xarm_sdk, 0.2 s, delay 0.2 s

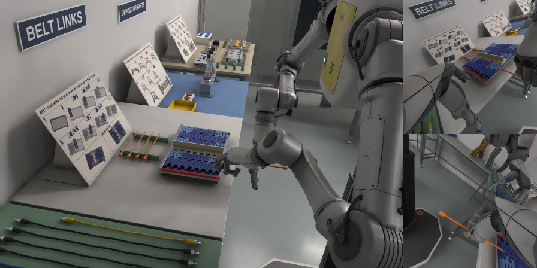R 252 -58 76, -3 -1 -100, 3 100 -1, 0, tips 17 42 134, 18 59 135, 7 48 72, -11 44 64. L 333 106 125, 0 -26 -97, -93 36 -10, 104, tips 9 10 133, 26 -110 135, 7 -113 135, -11 -44 71. Base. Camera 330 960 729, 13 -87 -48, -98 -18 6
right.set_servo_cartesian([251.9, -57.9, 76.2, -179.6, -1.5, 178.3])
right.set_gripper_position(0)
right.move_thumb(17.2, 42.4, 134.4)
right.move_index(17.8, 59.3, 135.0)
right.move_middle(6.9, 47.7, 72.2)
right.move_ring(-10.9, 44.4, 64.4)
left.set_servo_cartesian([332.7, 105.8, 125.3, -174.2, -13.8, -112.4])
left.set_gripper_position(850)
left.move_thumb(8.7, 10.3, 132.9)
left.move_index(25.5, -110.5, 135.5)
left.move_middle(7.2, -112.7, 135.3)
left.move_ring(-10.9, -43.6, 71.1)
base.move(0.0, 0.0, 0.0)

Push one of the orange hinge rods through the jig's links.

right.set_servo_cartesian([254.9, -57.7, 44.4, -179.7, -1.7, 178.3])
right.move_thumb(17.8, 47.4, 132.5)
right.move_index(18.5, 54.5, 133.4)
right.move_middle(6.8, 47.6, 72.0)
right.move_ring(-10.9, 44.4, 64.3)
left.set_servo_cartesian([333.0, 105.7, 125.2, -174.2, -13.8, -112.4])
left.move_thumb(9.1, 10.6, 133.3)
left.move_index(25.7, -112.6, 135.3)
left.move_middle(7.2, -112.9, 135.3)
left.move_ring(-10.8, -43.5, 71.0)
base.move(-0.2, 0.2, 0.0)
